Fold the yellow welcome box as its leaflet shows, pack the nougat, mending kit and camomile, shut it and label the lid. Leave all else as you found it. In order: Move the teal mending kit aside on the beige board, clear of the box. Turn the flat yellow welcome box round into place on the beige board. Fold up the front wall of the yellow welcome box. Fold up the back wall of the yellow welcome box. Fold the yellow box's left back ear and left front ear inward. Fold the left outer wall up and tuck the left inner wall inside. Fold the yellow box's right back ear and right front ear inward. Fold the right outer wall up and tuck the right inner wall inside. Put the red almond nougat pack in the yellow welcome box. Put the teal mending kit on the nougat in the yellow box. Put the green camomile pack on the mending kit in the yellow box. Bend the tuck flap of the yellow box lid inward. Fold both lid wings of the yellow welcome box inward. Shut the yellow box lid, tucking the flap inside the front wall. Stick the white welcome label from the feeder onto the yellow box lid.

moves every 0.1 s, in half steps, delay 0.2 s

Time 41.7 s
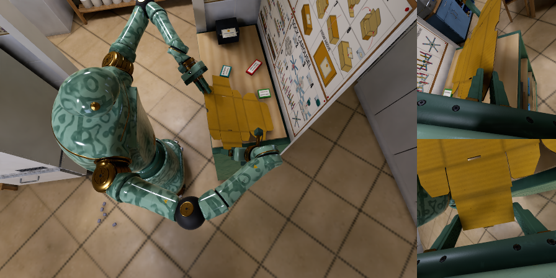C569 R511700308455582536589544510088e475654249 L487690373554554435425565492012e419655470

hold
L498498501
L498498501499500498494
L500498500499500498494
hold
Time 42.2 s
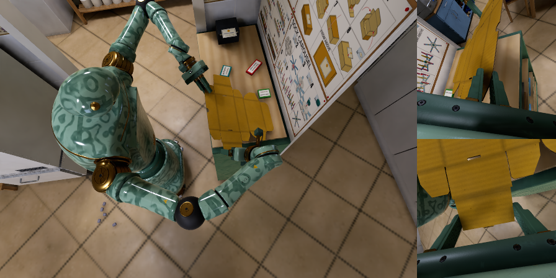C569 R511700308455582536589544510088e475654249 L488690373554554435425566492012e419655469

L499500498501500502495
L497500499
hold
hold
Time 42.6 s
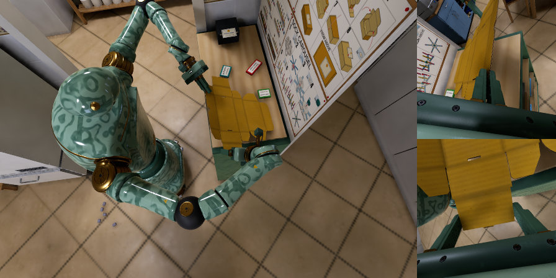C569 R511700308455582536589545510088e475654249 L488690373554553435425566492002e419655470

hold
R497510499501500493506 L499508498500498516506
R495522498502500487500 L500518500499496532500
R495526498501500486500 L500524500500496538500
R495526498502500487500 L500526500503496539500
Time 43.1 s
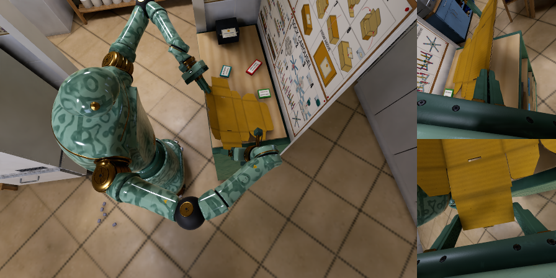C569 R510701308456583536590543510088e475654248 L488690374552556435423563492001e420654469

R495526498501500486500 L501526502503496539500
R495528498503500485500 L504528500503496539500e536488478
R495526498504500486500 L505528502503498539500e534490479
R497526499502500487500 L505528502506498540500
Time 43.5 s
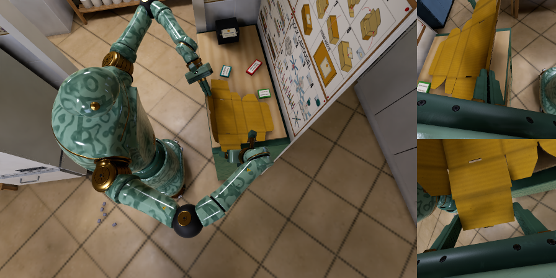C569 R509708308467587537594532511089e472657241 L488696373533569436407535489002e427653465

R497526499502498487500 L506530503505498538500
R499528498502498487500 L508532502505498538500
R499528498502498487500 L508532502505498538506
R499528498503498485500 L510532501505500538500
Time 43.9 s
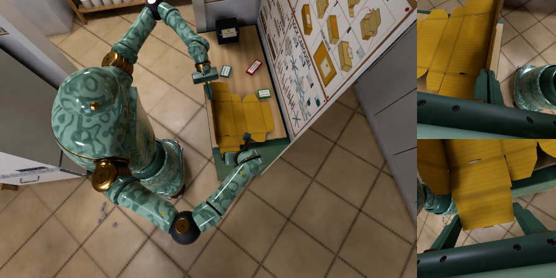C569 R509713308475589538597523511089e471660238 L489702373515576436401511489002e433653462

R499528498503498485500 L511534503505500538500
R501528497502498487500 L511534503505500538500
R502528499502498487500 L513536502505500538500
R502526499502496487500 L513536502505502538500
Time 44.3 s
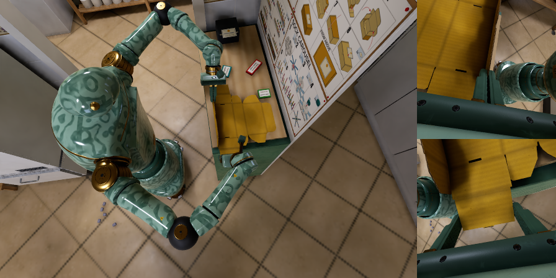C569 R509719308485591539599512510089e468663234 L492709374493578437402482489002e442655455

R500522500502496487500 L513534502503502539500
R500518500501496490500 L513530502504502541500
R500510500 L513522502503504544500
R498504501 L510512501502504542500
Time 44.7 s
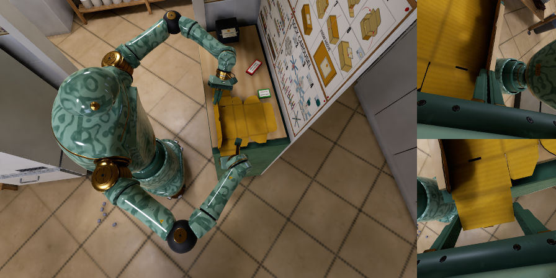C569 R510725308495591540600501509089e467666231 L495717374467571438413451490002e454662443

R497500499501494502500 L504504498501502511500
R496500500 L495500498502500474500e479478532
L490494499502498453500
L488494499501498452500
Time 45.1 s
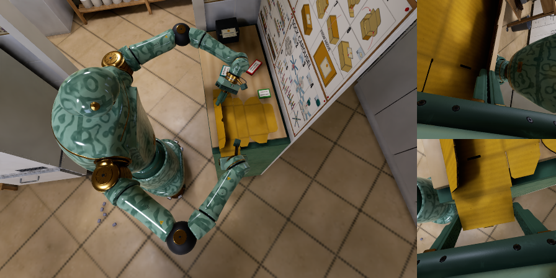C569 R511726308496591541600500510089e466666231 L496719375452563439425434492002e459665436

L490494499502498453500
L492492498499496457514
L495494498498498471500
hold
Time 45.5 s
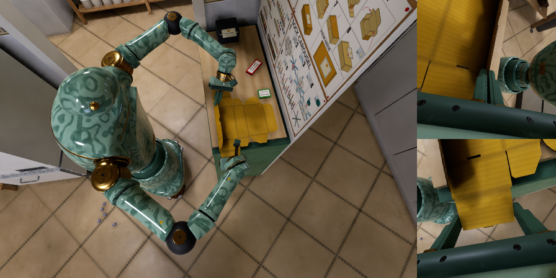C569 R510726308496591541599500510089e466666231 L494718374476576440408463490002e450659448

hold
L499494503
L501480515
L506462528
